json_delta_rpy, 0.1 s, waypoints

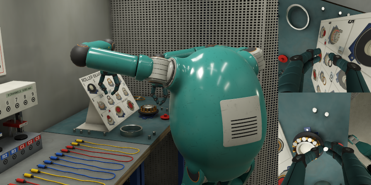R 443 47 82, 0 0 -100, -71 -70 0, 2, tips 0 -11 145, 12 6 146, -12 11 147. L 414 341 180, 0 1 -100, 54 84 1, 20, tips 0 19 146, 12 -17 147, -12 -18 147. Base. Camera -1209 794 577, 91 -34 -24, -36 -93 -3

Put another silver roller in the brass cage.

{"right": {"position": {"x": 12.4, "y": 21.3, "z": 1.9}, "rotation": {"roll": 0.0, "pitch": -0.2, "yaw": -3.8}, "grip": 0.00, "thumb": {"thumb_x": 0.0, "thumb_y": 4.9, "thumb_z": -1.9}, "index": {"index_x": 0.0, "index_y": -3.3, "index_z": -1.6}, "middle": {"middle_x": 0.0, "middle_y": -7.5, "middle_z": -2.3}}, "left": {"position": {"x": 0.4, "y": -0.2, "z": 0.4}, "rotation": {"roll": 0.1, "pitch": 0.3, "yaw": 0.2}, "index": {"index_x": 0.0, "index_y": 0.6, "index_z": -0.6}, "middle": {"middle_x": 0.0, "middle_y": -1.2, "middle_z": 0.9}}, "base": {"forward": 0.0, "left": 0.2, "turn_left": 0.0}}
